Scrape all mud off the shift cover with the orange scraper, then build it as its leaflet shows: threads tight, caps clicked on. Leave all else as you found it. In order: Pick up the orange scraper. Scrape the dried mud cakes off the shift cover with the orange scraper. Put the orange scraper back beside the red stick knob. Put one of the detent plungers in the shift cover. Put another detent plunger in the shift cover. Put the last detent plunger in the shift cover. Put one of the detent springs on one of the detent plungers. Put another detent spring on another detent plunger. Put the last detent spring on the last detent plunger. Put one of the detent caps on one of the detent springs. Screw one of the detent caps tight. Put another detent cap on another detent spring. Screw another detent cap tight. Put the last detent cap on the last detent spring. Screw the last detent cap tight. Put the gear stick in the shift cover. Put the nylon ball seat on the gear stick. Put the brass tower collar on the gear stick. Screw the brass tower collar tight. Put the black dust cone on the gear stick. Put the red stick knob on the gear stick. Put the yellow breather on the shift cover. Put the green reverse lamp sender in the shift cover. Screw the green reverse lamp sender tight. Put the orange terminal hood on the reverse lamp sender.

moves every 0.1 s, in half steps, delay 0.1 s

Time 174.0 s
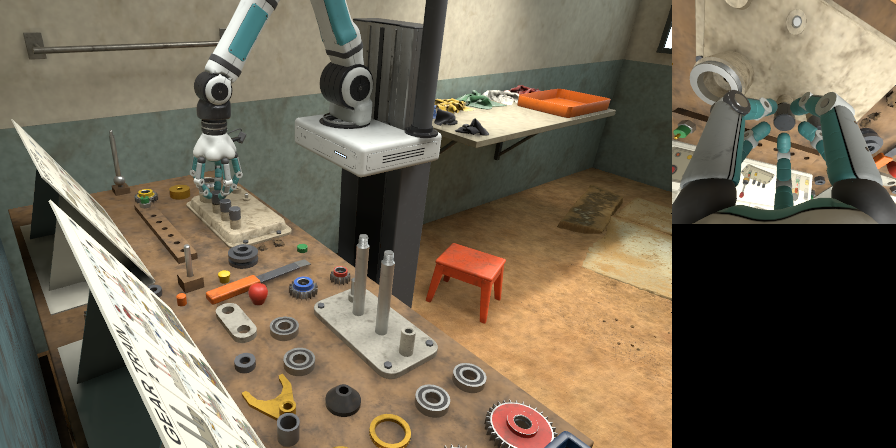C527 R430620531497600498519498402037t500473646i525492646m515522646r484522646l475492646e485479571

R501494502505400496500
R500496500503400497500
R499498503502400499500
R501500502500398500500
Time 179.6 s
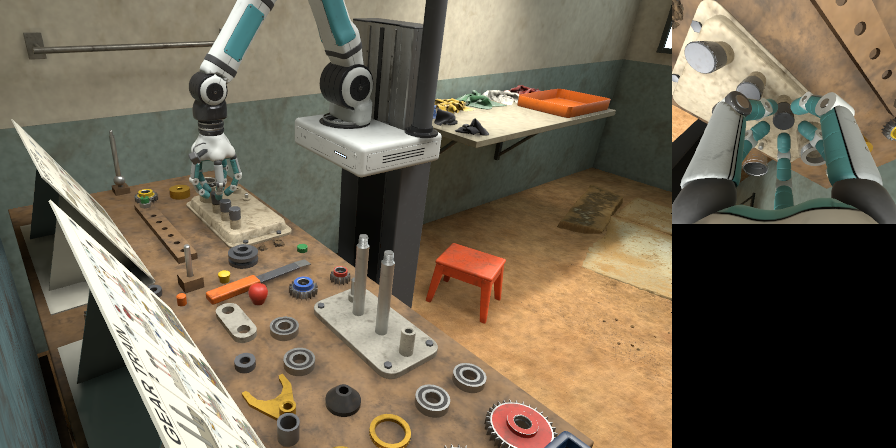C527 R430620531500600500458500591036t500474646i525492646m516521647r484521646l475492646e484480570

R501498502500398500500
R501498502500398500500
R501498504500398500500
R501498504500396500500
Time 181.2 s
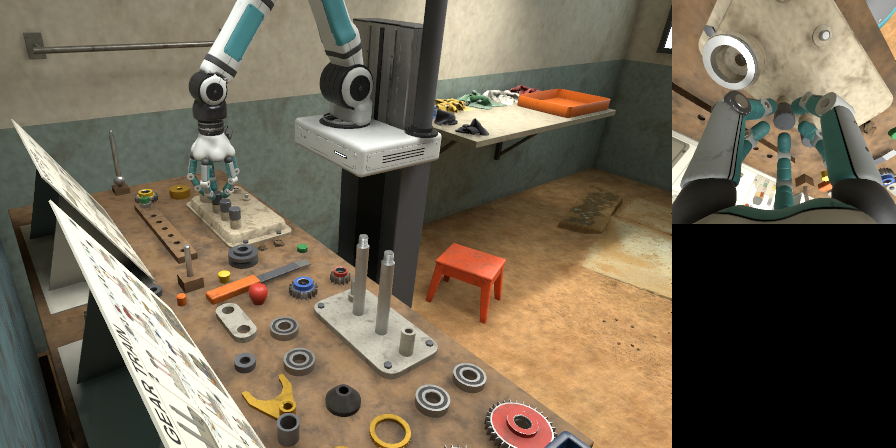C527 R430620531500600500550500414037t500473646i525492646m516521647r485521647l474492646e484480570

R501498502500398500500
R501498502500398500500
R501500504500398500500
R501500504500398500500
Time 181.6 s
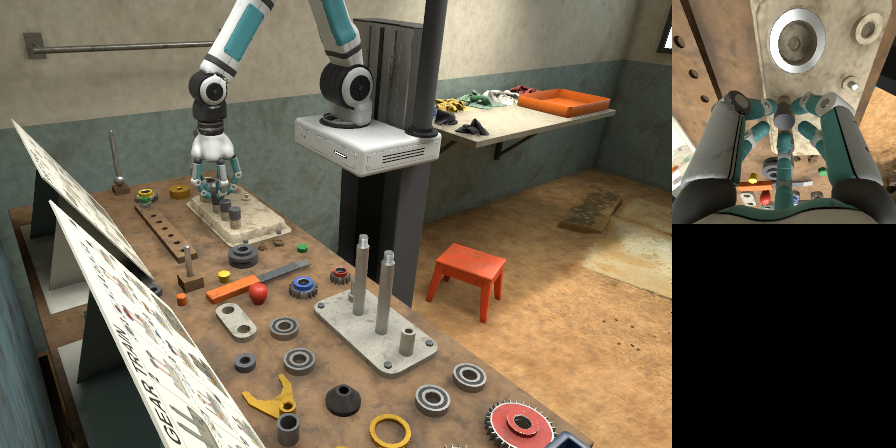C527 R430620531500600500597500474037t500473646i525492646m516521647r485521647l474492646e484480570

R501498502500402500500t500501500i499500500m499499500r501499500l501500500
R501502502500436500500t500504500i496501500m497496500r503496500l504501500
R501508502t500508500i493502500m495493500r505493500l507502500
R501508502i491503500m497496500r503496500l509503500
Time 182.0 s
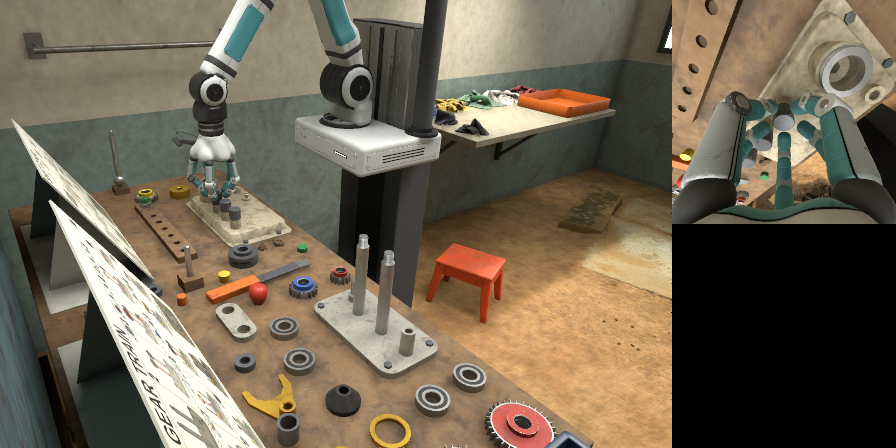C527 R430621531500600501595500531032t500476646i524492646m514520647r486520647l476492646e483480569

Ri495501500m497496500r503495500l505502500
Rt500499500i495501500r500499500l505502500
R501498504t500505497i493502496m495493496r505493496l506502496
R501498504498504501500t500511494i485505491m490486490r510486490l515505491
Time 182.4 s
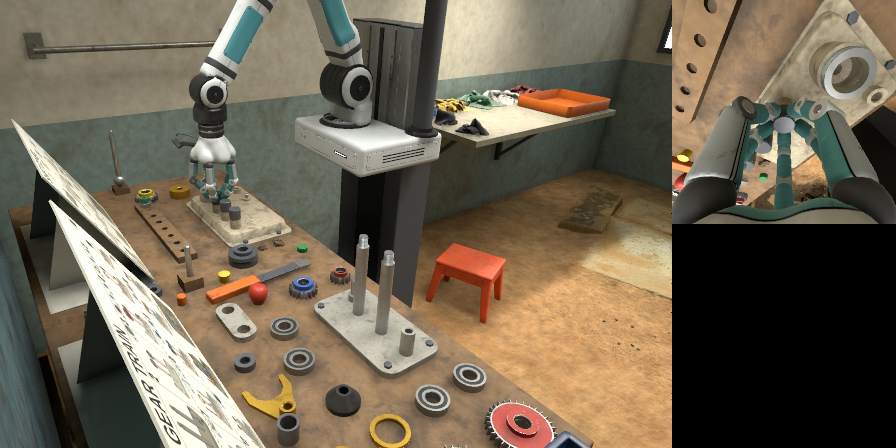C527 R430621531500600500595500531024t500479647i519494647m512516647r488517647l481494648e483481569

R501498502498538501500t500517490i479507485m486481485r514481485l522507485
R501498502500580500500t500516492i480507487m487483487
R501496502500598500500t500515492r513482487l521505487
R501496502500602500500m486484487
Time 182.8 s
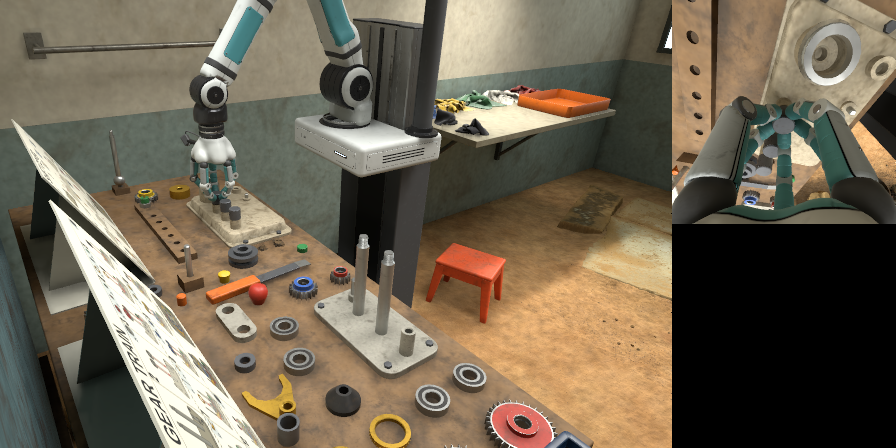C527 R430622531500600500600500501020t500482645i517494646m512514646r490515646l482495646e483481569

R501496502500602500500r512482487
R499496503498602501500
R499496503498602501500
R499496503500604500500
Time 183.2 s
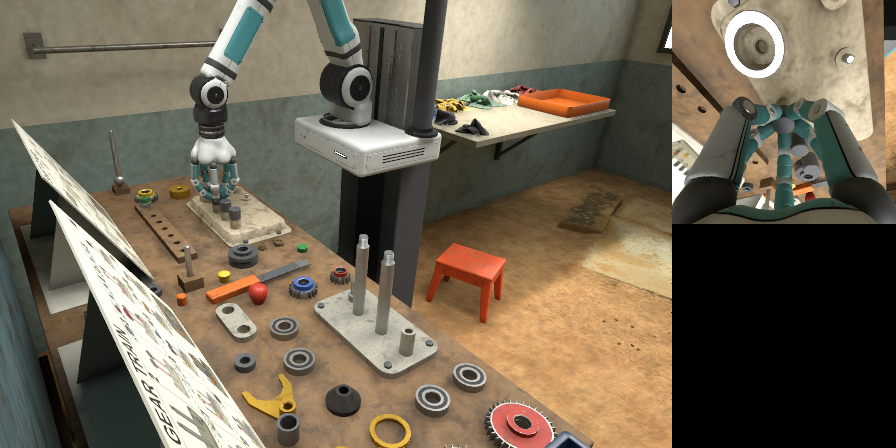C527 R430622531500600500565500424020t500482646i517494646m512514646r490515646l482495646e483481569

R499496503500604500500
R499496503500602500500i482508488m485485487l521503487
R499496503498602501500
R499496503498602501500
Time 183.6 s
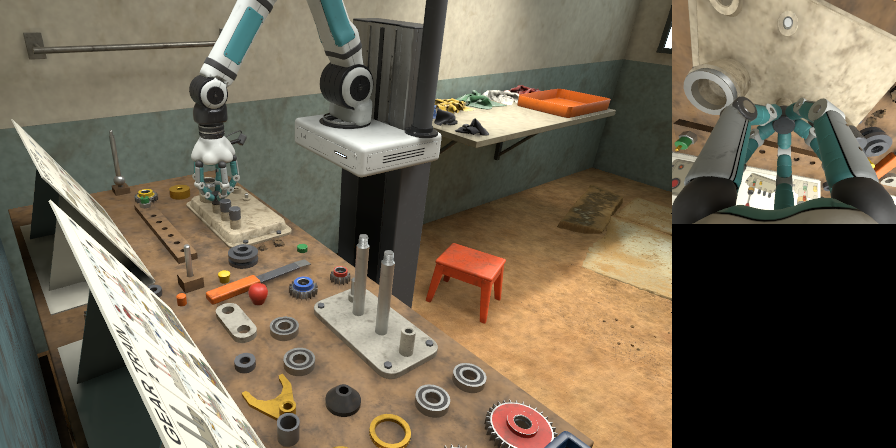C527 R430622531500600500492500400020t500482646i517494646m511514646r490515646l482495646e483481569

R499496503500602500500
R499496503500602500500
R499496504498602501500
R499496504498602501500
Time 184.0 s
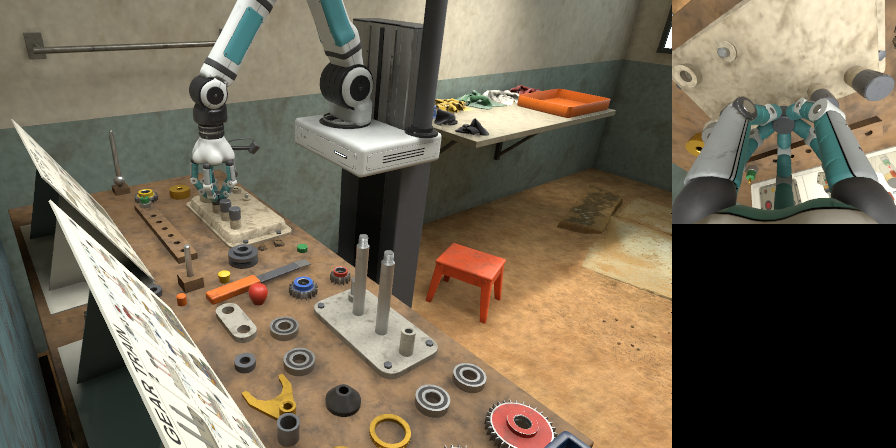C527 R430622531500600500424500435020t500482646i517494646m511514646r489515646l482494646e482481569

R499496504500604500500
R499496504500604500500
R499496504500602500500
R499496504498602501500
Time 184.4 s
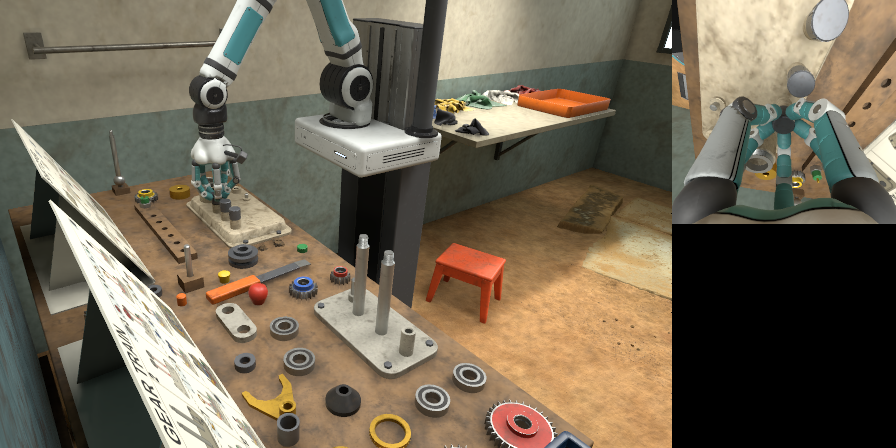C527 R430622531500600500400500508020t500482646i517494646m511514646r489515646l482494646e482481569

R499496504498602501500i482508488m485485488l522503487
R499496504500602500500
R501496504500602500500
R501496504500604500500
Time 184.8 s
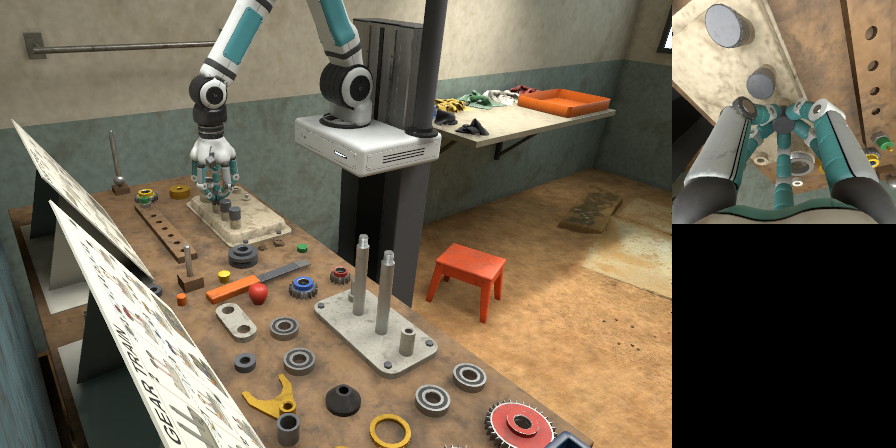C527 R430622531500600500435500576020t500482646i517495646m511514646r489515646l482494646e482481569

R501496504500604500500
R501496504500602500500
R501496504500602500500
R501496504500602500500
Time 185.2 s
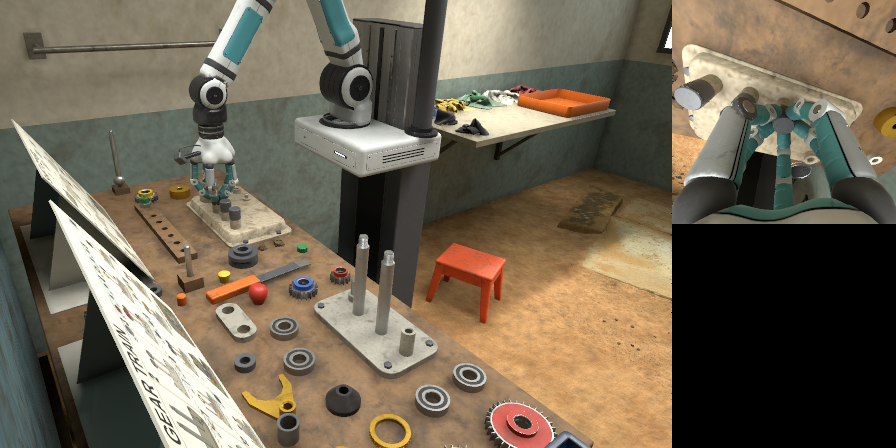C527 R430622531500600500508500600020t500482646i517495646m511514646r489515646l482494646e482481569

R501496504500602500500
R501496504500580500500t500508496i490504494m492492494r507491494l511502494
R501496502500538500500t500501500i499500500m500499500r501500500l501500500
R501494502t500499500i501500500m500501500r500501500l499500500
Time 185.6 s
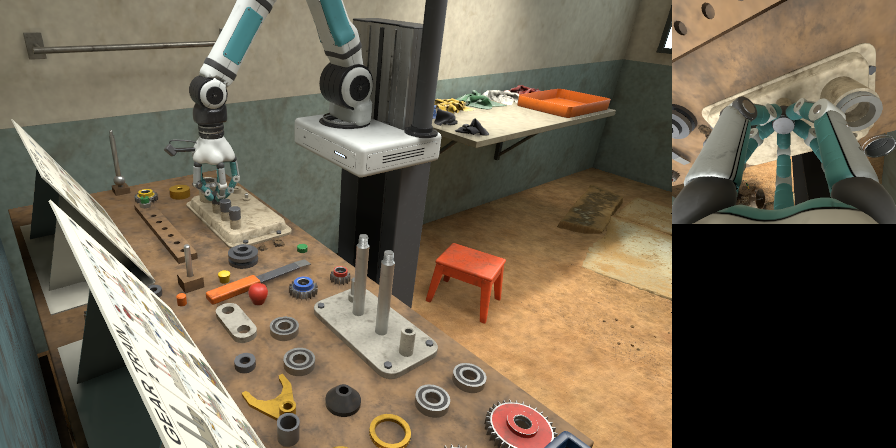C527 R430622531500600500567500575021t500481646i517494646m511515646r489515646l482494646e482481569

R501488502m500501500
R501488502500476500500t500499499i501500499m500501499r500500499
R501492502500434500500r499500499l500500499
R501496502500406500500t500495499i504499499m503504499r497503499l496498499
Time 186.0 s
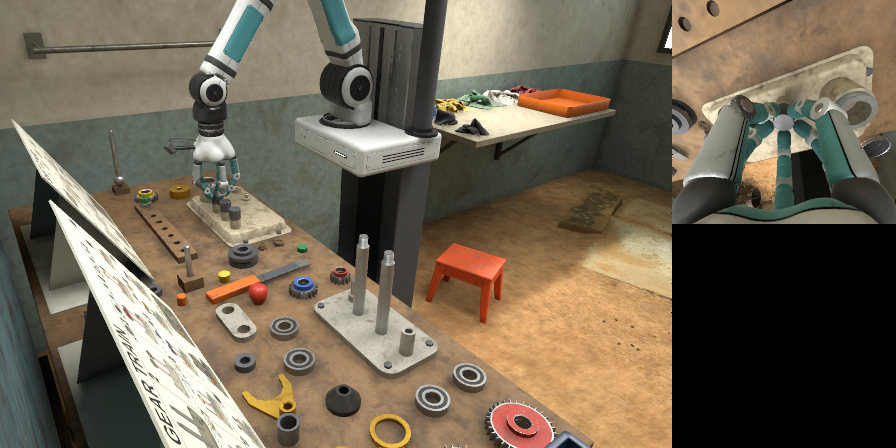C527 R430620531500600500556500583025t500479646i519494646m512516646r488517646l480493647e483480569

R501498502500398500500t500494500i506498500m503505500r497504500l494498499
R501498502500398500500t500495501m503504501r497504501l495498501
R501498502500398500500t500498501l497499501
R501498502500398500500i501499501l499500501
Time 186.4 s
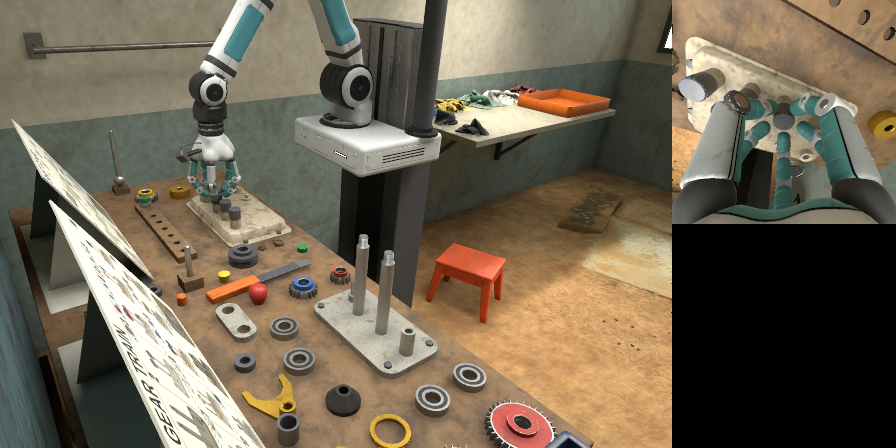C527 R430620531500600500482500598035t500474646i524492646m515520646r485520646l475492646e483480569

R499498504500398500500m501501500
R499498504500398500500
R501500502500398500500
R501500502500398500500
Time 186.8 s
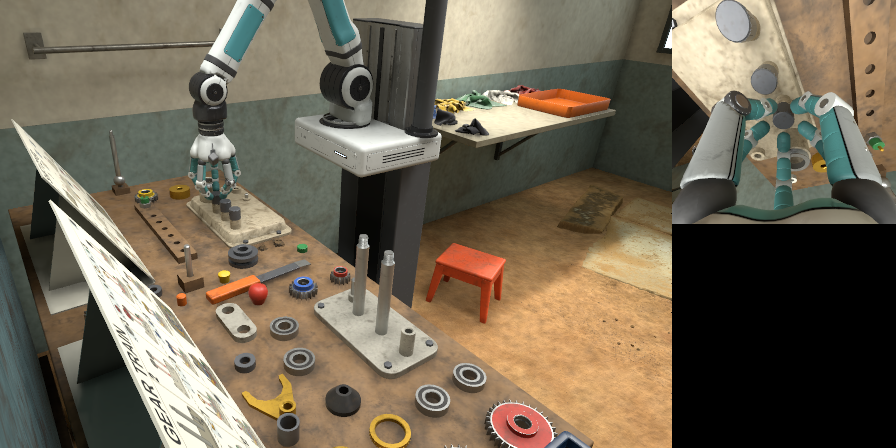C527 R429620531500600500418499557036t500473647i525492647m516521646r485521647l475492647e484480570

R501498502500398500500
R501498502500398500500
R501498504500398500500
R501498504500398500500
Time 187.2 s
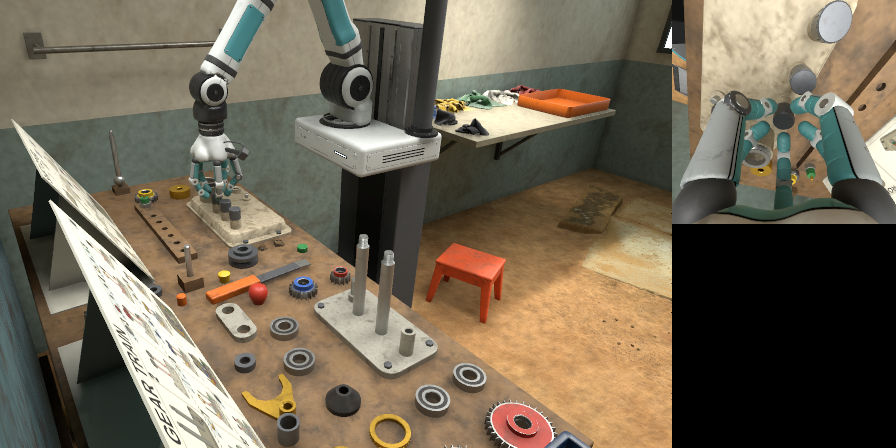C527 R430620531499600500402499483037t500473647i525492647m516522646r485521647l475492647e484480569

R501498502500398500500
R501498502500398500500
R501498502502398499500
R501498502502398499500
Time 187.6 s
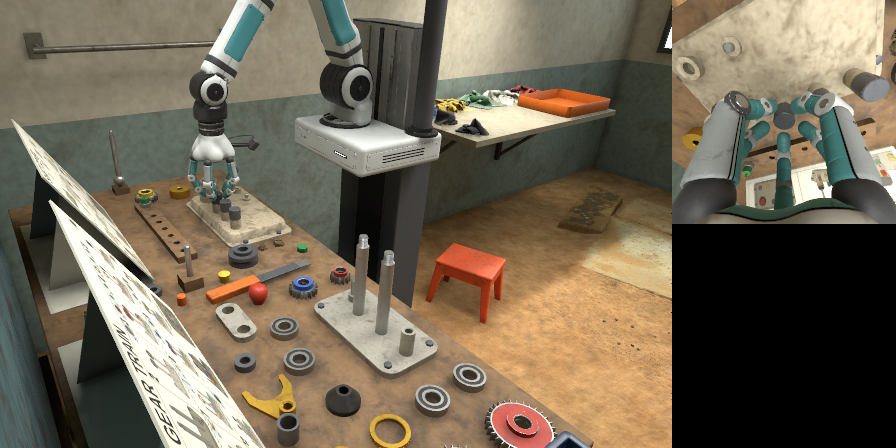C527 R430620531499600500435499424037t500473647i525492647m516522646r485521647l475492647e484480570

R501500502500398500500
R501498502500398500500
R501498504500398500500
R501498502500398500500
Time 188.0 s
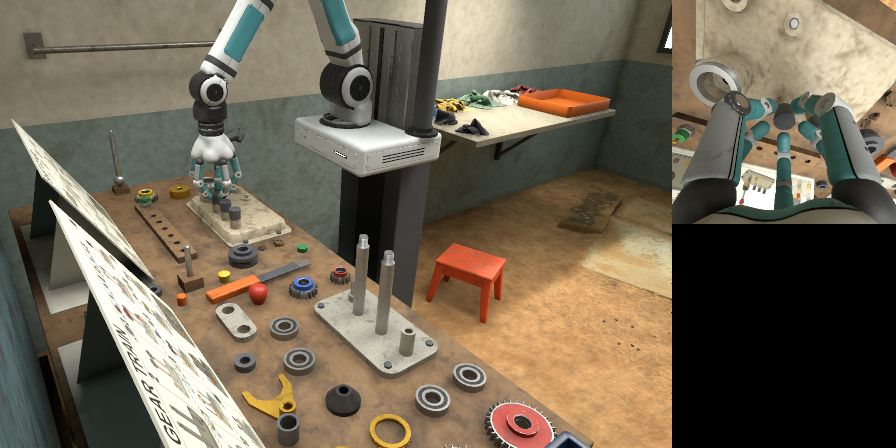C527 R430620531500600500517500401037t500473647i525492647m516522646r485521647l475492647e484480569

R501498502500398500500
R501498502500396500500
R501498502500398500500
R501498502500398500500
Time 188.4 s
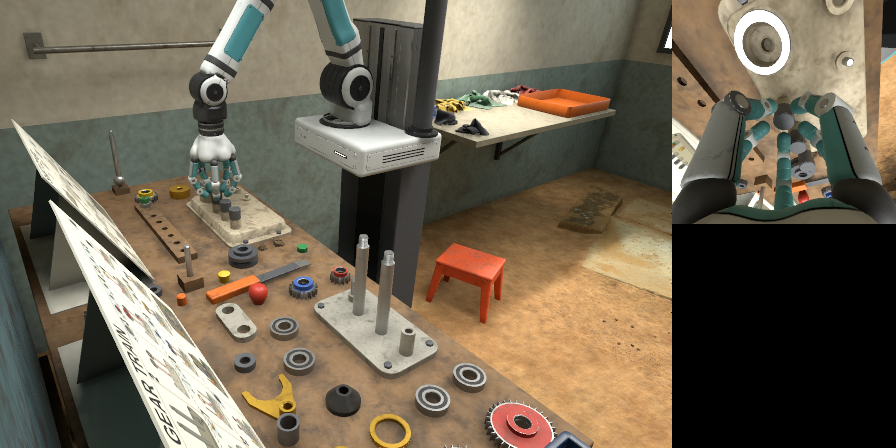C527 R430620531500600500582500443037t500473647i525492647m516522646r485521647l475492647e484480570

R501498504500398500500
R501500504500398500500
R501500502500408500500t500502500i498501500m499499500r501499500l502501500
R501504502500446500500t500505500i495502500m497496500r503496500l506502500
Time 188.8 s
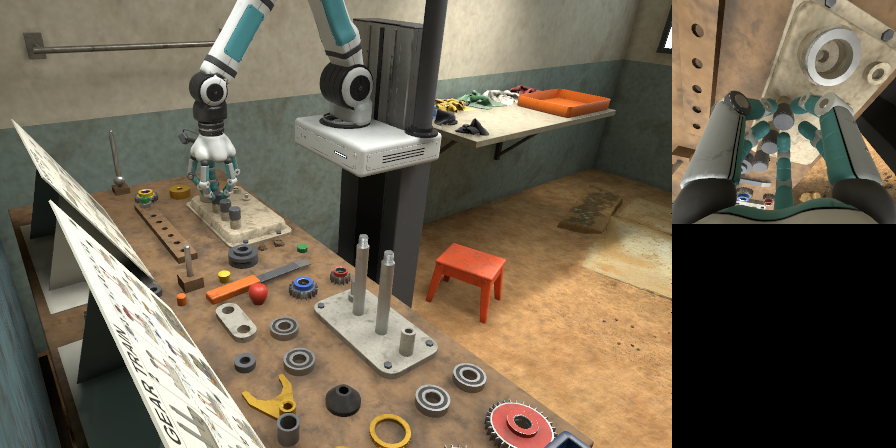C527 R430620531500600500599500516036t500474647i525492647m516522646r485521647l475492647e484480569

R499508503500482500500t500509500m495493500l509503500
Rt500505500i495502500m496494500r503496500l505502500
R501500502t500505500i495502500m497496500r503496500l506502500
Rt500500499i495502500m500499500r503496500l501500499
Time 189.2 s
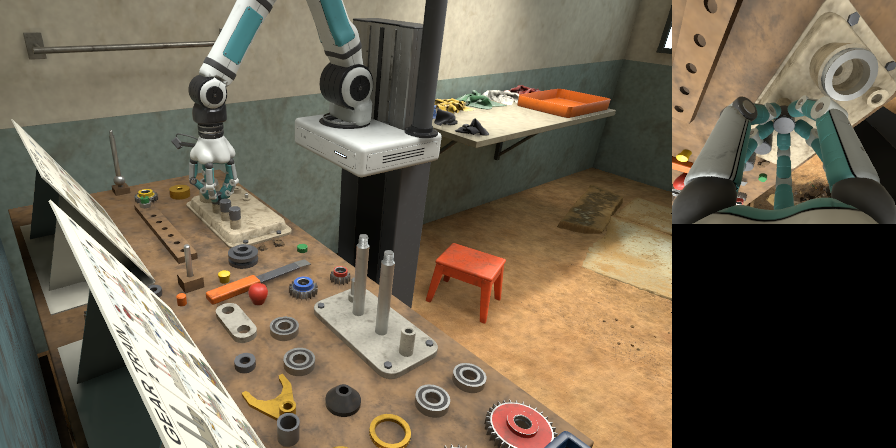C527 R429622531500600501595500532025t500480647i520493647m512517647r487517647l481494647e482481569

Rt500504498i495502497m496495497r503496497l506502497
R501500504498510501500t500510494i487504492m490488492r508489492l515505491
R501500504498548501500t500518490i477507484m484480484r514481484l525508484
R501498502500584500500t500520488i474509482m483477481r516478482l528509480
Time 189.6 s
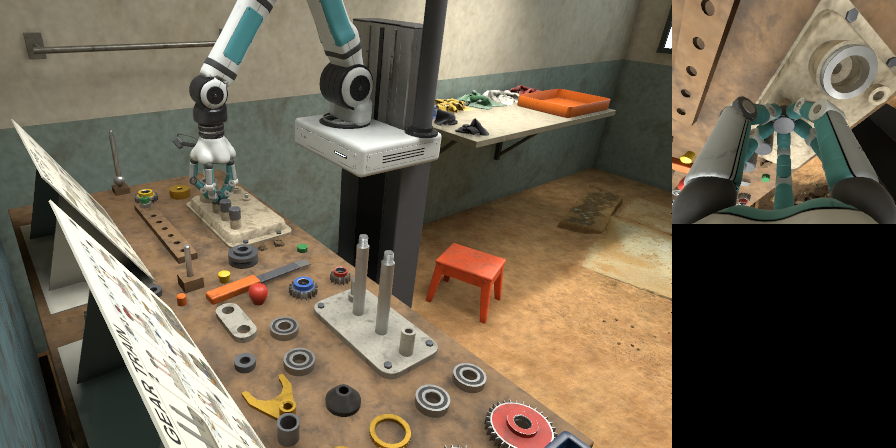C527 R430622531500600500597500524021t500481646i517494646m511515646r489515646l482495647e483481569

R501496502500600500500t500523486i472510479m481475478r518475479l532509477
R501496502500602500500t500527482i466512472m477471471r521471472l537510470
R501496502500602500500t500529479i464513468m474469467r522468468l540510466
R501496502500602500500
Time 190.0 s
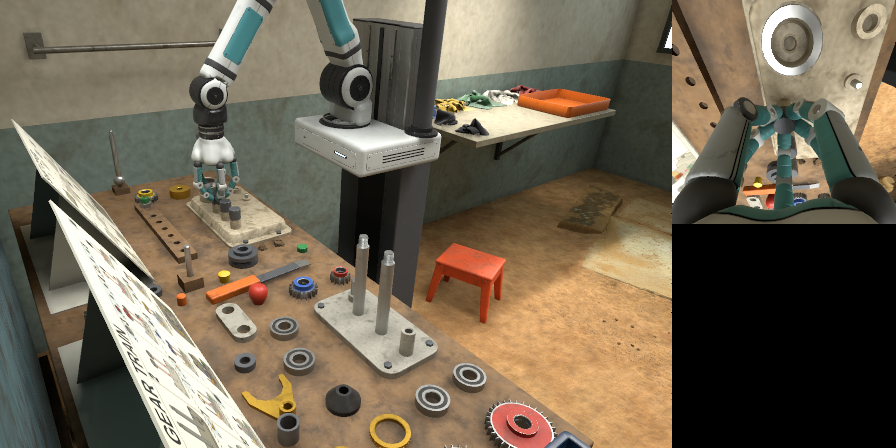C527 R430622531500600500587500451019t500483645i516494645m512514646r489515645l483496646e482481569

R501496502500602500500t500528480i465513469m475470468r522469469l539509467
R501496502498602501500r522469470l539509468
R501496502498602501500
R501496502500602500500
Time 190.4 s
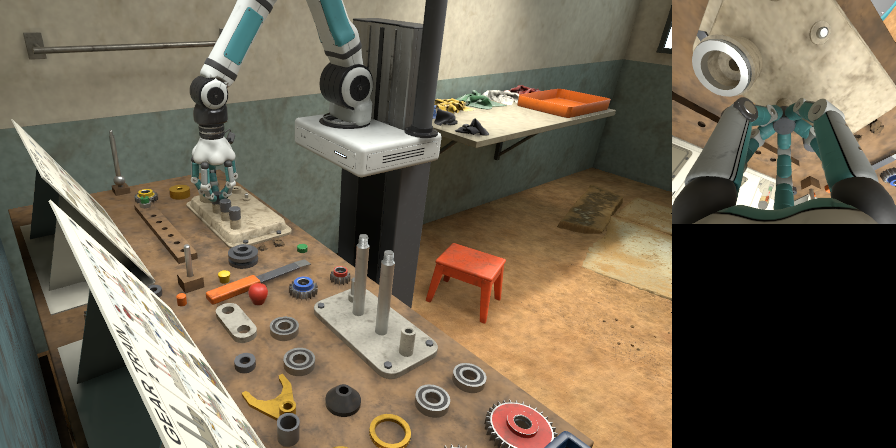C527 R430622531499600500527500404019t500483645i516494645m512514646r489515645l483496646e482481569

R499496503500602500500t500527481i466512470m474471469r521469470l538508468
R499496503500602500500
R499496503500602500500
R499496503498602501500
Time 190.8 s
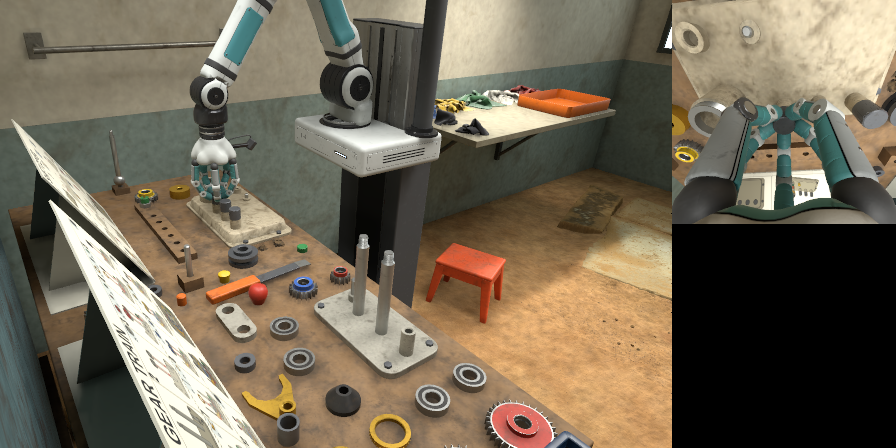C527 R430622531500600501452500413019t500483645i516494645m512514646r489515645l483495646e482481569

R499496503498602501500
R499496503498602501500
R499496503500602500500
R499496503500602500500
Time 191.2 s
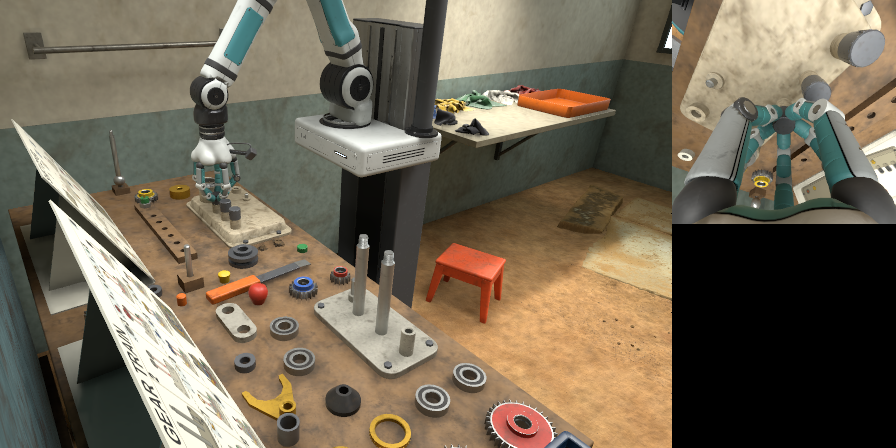C527 R430622531500600500404500472019t500483645i516494645m511514646r489515645l483495646e482481569

R499496504498602501500
R499496504498602501500
R499496504500602500500t500527480i466513470m474472468l539508467
R499496504500602500500
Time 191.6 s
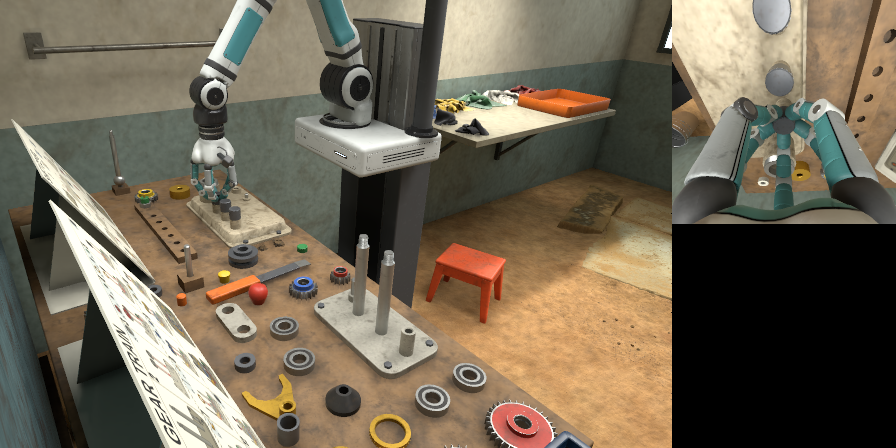C527 R430622531500600500412500548019t500483645i516494645m511514646r489515645l483495646e482481568

R499496504498602501500
R499496504498602501500
R499496504500600500500t500528479i465513469m473471467r522469468l540508466
R499496504500584500500
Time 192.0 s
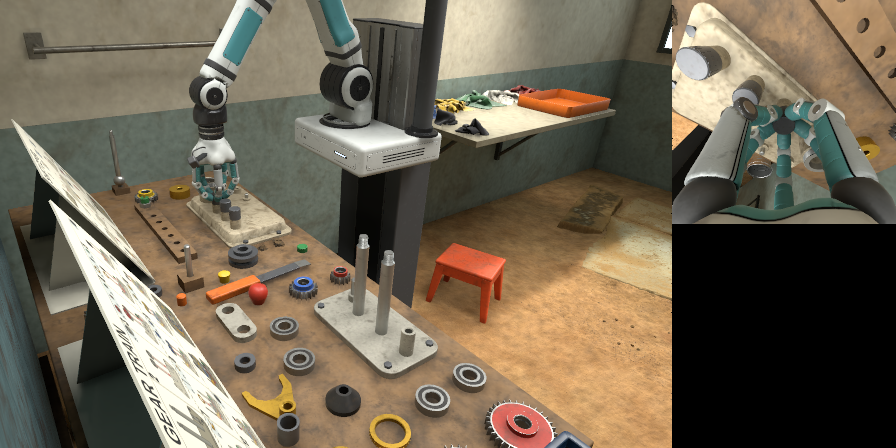C527 R430622531500600500471500596019t500483645i516494645m512513645r490515645l483496646e482481569

R499494504501566502500m471472467r521468469l541506466
R499494504501556502500i466517469r519466469l541502466
R499494504500552500500m467475466r516465469l542498466
R498494505500536500500i468522469m465476466r513464469l542496466
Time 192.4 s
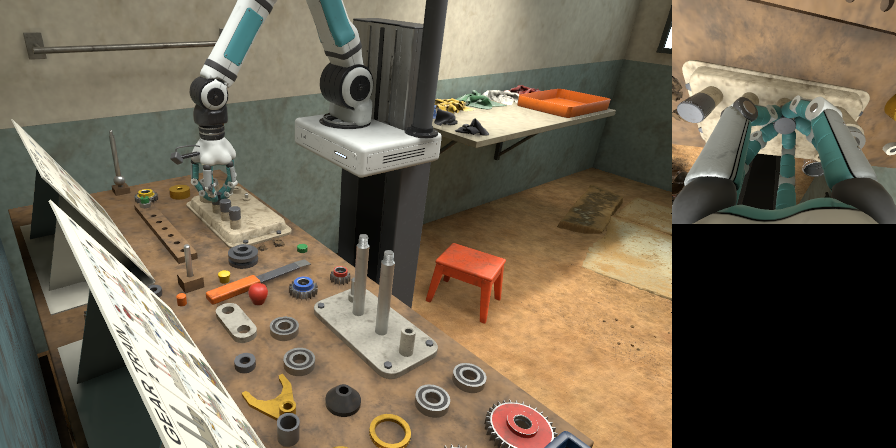C527 R430623530500600500519500598020t500483645i514489645m516510645r496517644l483500645e482481568

R498494505r510463470
Ri471525471m464478467r509462470l541496467
hold
R499494504500506500500t501528480i473526472m464479468r508461470l542494467
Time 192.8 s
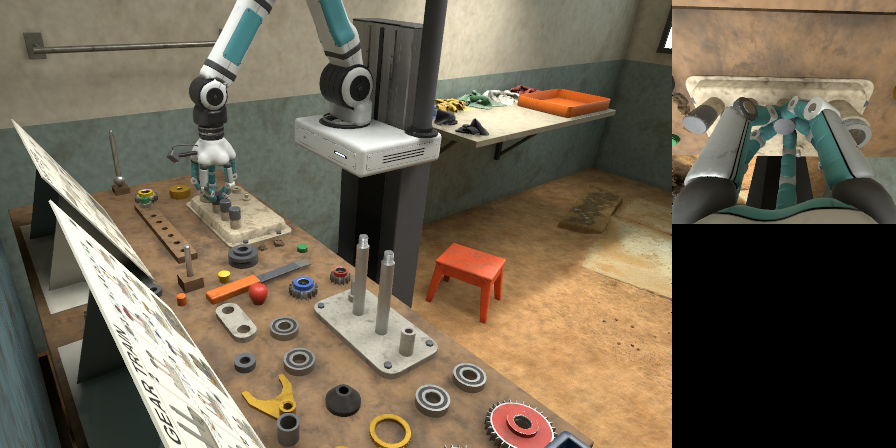C527 R430623531500600500529500596019t500483645i513488644m515509645r497518644l483498645e482481568

R499494504500542500500t501528480i473527472m464480468r508461470
R501494504500578500500t501527480i474528472r507460470l542493467
R502494506500562500500t501527481i476530473m463482469r505459470l543492467
R502494506501528502500t501526481i479532474m461485470r501458470l543487467
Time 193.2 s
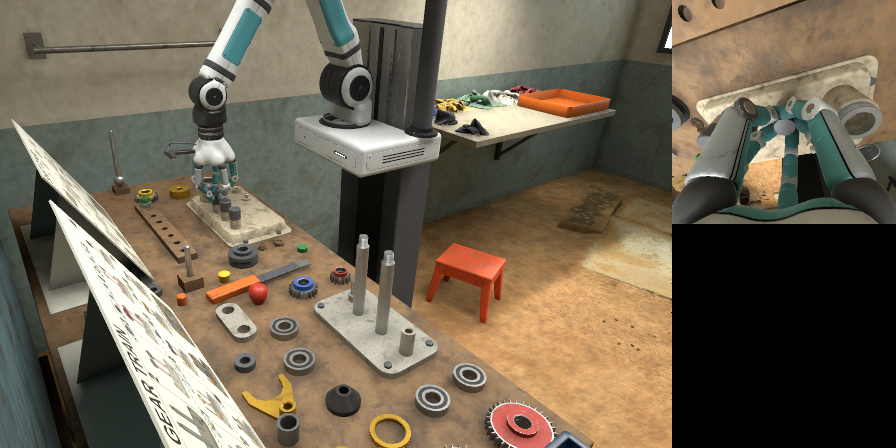C527 R429623530500600500559500580019t500484645i510487644m516506644r500519644l482501645e482481568

Rt502526481i480533474m461488471r499457470l544482466
Rt502526481i481533475m461490472r497456470l544479466
Rt501522486i480525479m467487476r502461474l542486470
Rt501509495i491508493m487493492r503482491l519498491
R503492503500502500500t500499500i500499500m501500500r501500500l501500500
R503488503500492500500m500501500r499501500l499500500
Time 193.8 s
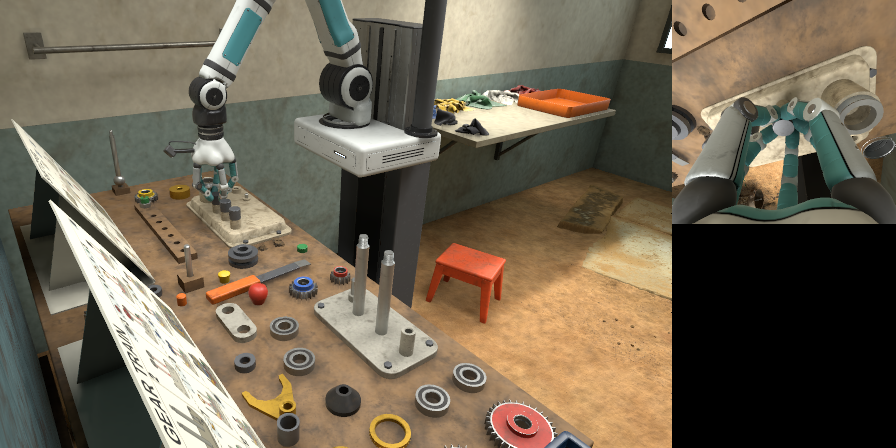C527 R429623531500600500564500577019t500483645i511489644m516505644r500519644l481502645e482481569

R501484504502482499500t500500499i500501499m499502500
R501486504503486501500t500500499i500501499r498500499l499499499
Rt500499499i501501499m499502499r498501500l499499499
Rt500495500i507501500m502509500r494503501l495495500
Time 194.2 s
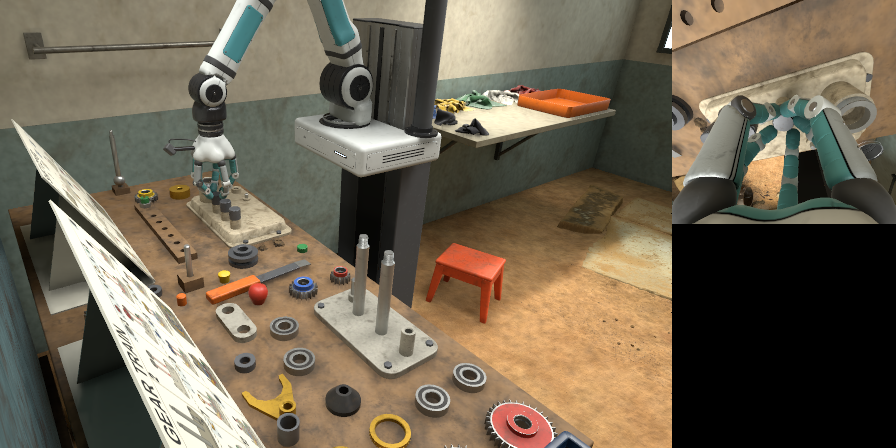C527 R429621531500600500557500582024t500480646i514487645m518507644r499521644l478502646e483480569

Rt500492501i510501501m500511502r490502502l496493501
Rt500494501i509503502m499511502r489500502l497492501
R499494504t500499501i505504502m497507502r492497502l501494501
R496476506t500508498i492507497m491495497r502489497l511500496
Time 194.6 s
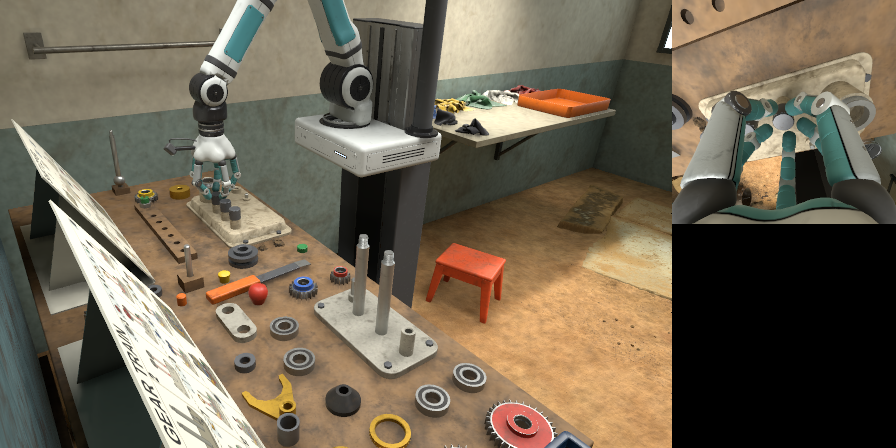C527 R429621531499600501557500582033t500474646i522489645m517516645r490522645l475496646e483480569

R485460512t500501501i501502501m498501501r498498501l502499501
R458452525t500501500i499501500m499500500r500498500l502500500
R435452538t500510495i487504493m492489493r508488493l514504493
R424458543499500498500t500500501i501500501m501501501r499501501l499499501
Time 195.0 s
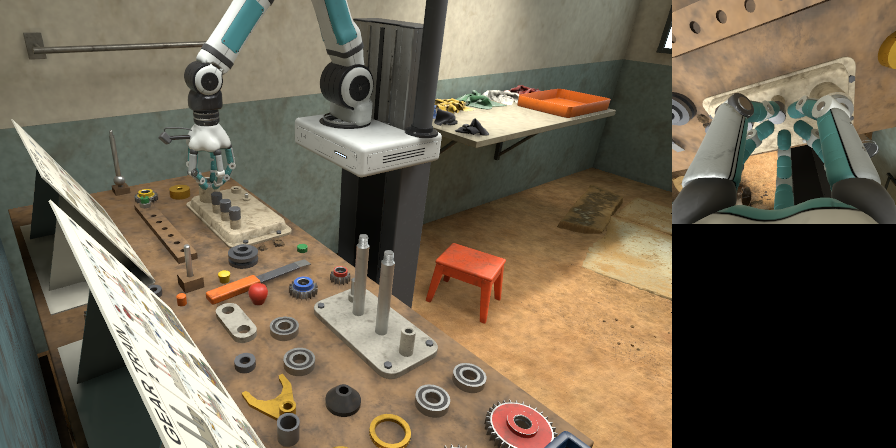C527 R425613533499600500557500582028t500477646i521493646m513517645r488517646l479494646e486479573

R419462547t500498501i503499502
R417464548t500494503r494508504
R419464547
R418466545
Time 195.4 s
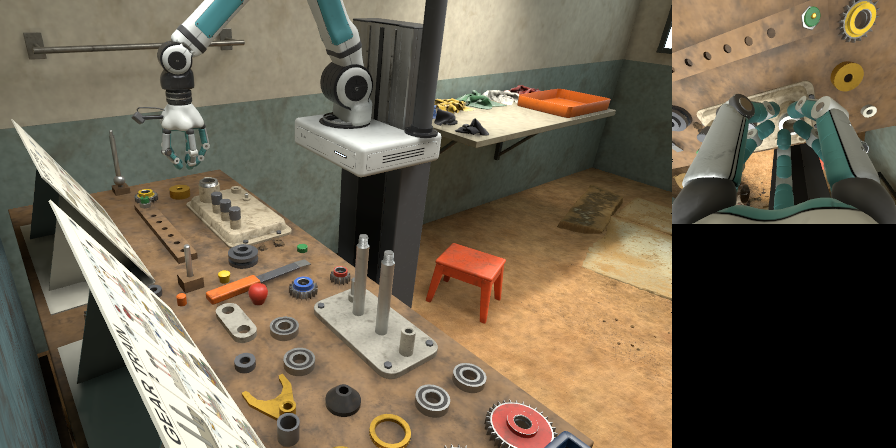C527 R407605543500600500557500582027t500478646i520493646m513517646r488517646l480493646e481480576

R416470546
R417472548
R417472548
R417472548
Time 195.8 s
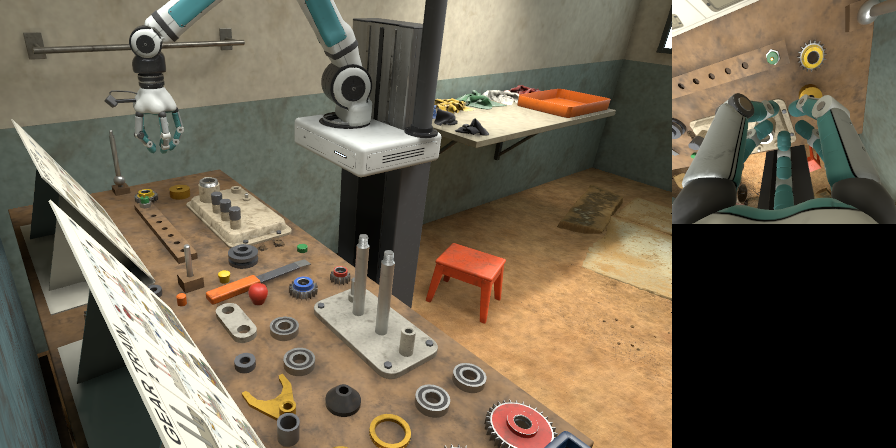C527 R388598553500600500557500582030t500477646i522493647m513518646r486519647l479493647e472483578

R416474546
R415476547
R415480549
R417484548
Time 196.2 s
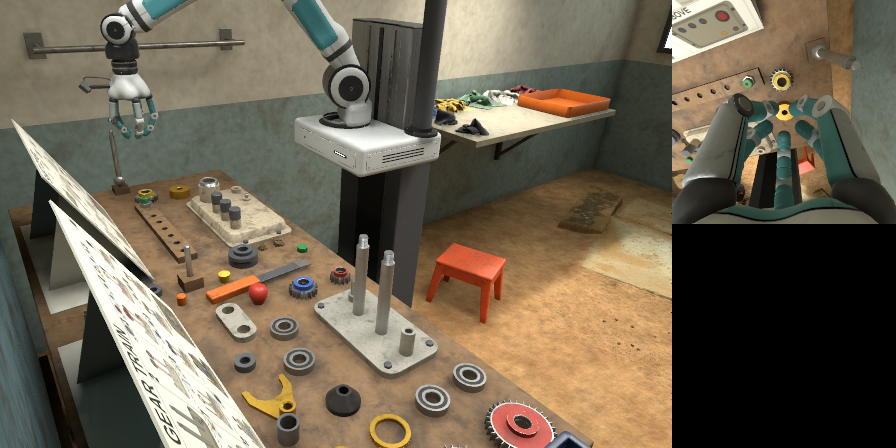C527 R372593562501600500557500582030t500477646i522493647m513518646r486519647l479493647e461489580

R426492543498500501500
R444502532
R463508521
R484506510
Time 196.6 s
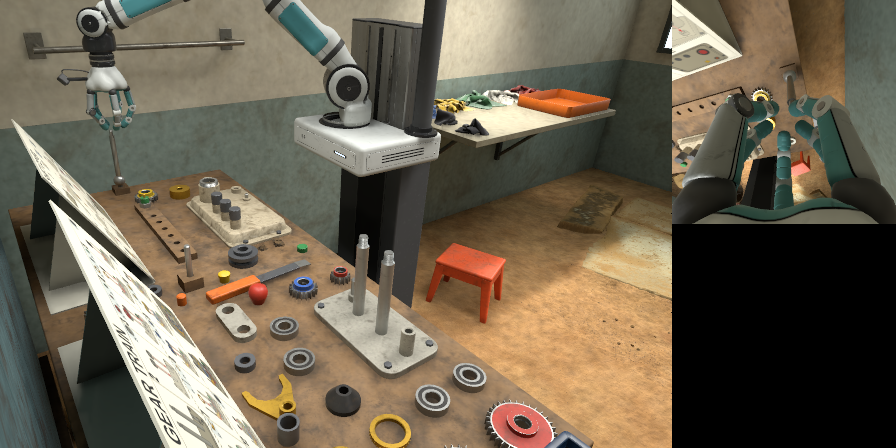C527 R354591572501600499557500582030t500477646i522493647m513518646r486519647l479493647e449498583

hold
hold
hold
hold
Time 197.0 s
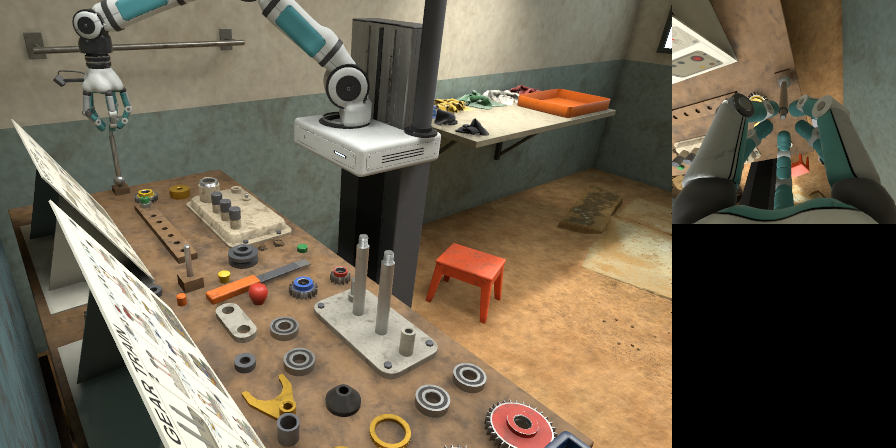C527 R350592574501600499557501582030t500477646i522493647m513518646r486519647l479493647e448500583

hold
R502498499
R504498499
hold
R502496499
hold
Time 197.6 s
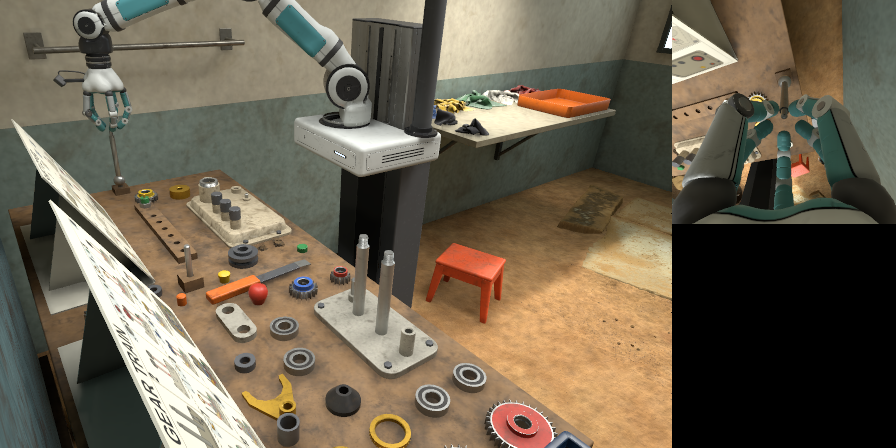C527 R351592574500600499557501582030t500477646i522493647m513518646r486519647l479493647e448500583

hold
R503506501
R503516501
R503530501
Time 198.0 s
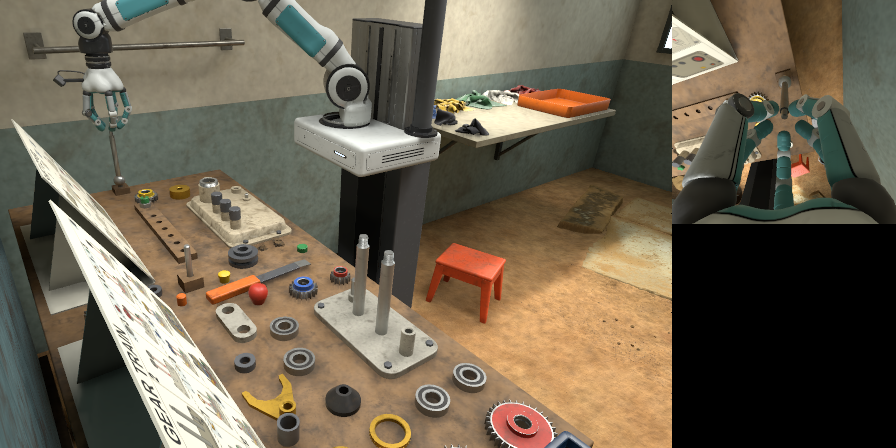C527 R350593573500600499557501582030t500477646i522493647m513518646r486519647l479493647e448500583

R503540501
R503546501
R500548500
R502542499
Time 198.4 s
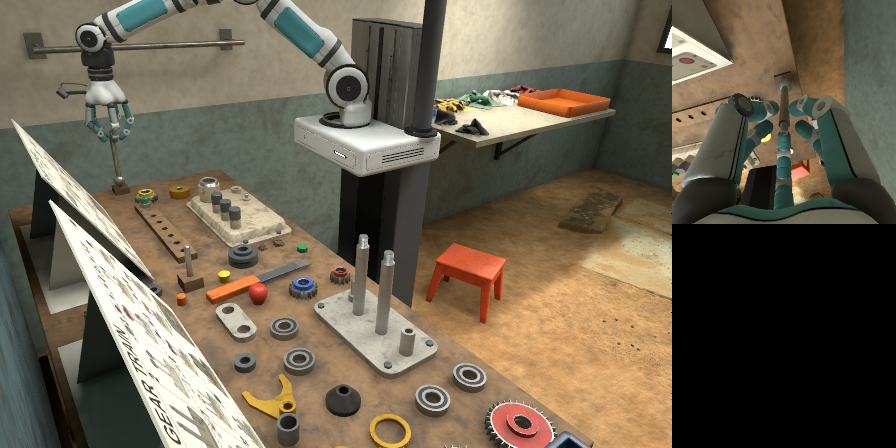C527 R351601574500600499557500582030t500477646i522493647m513518646r486519647l479493647e445502583

R503530501i499500500r500499500l501500500
R503516501t500504500i496501500m498497500r502497500l504502500
R503506501t500505500i495501500m497497500r503496500l505502500
Rt500505500i495502500m497496500r503496500l505502500
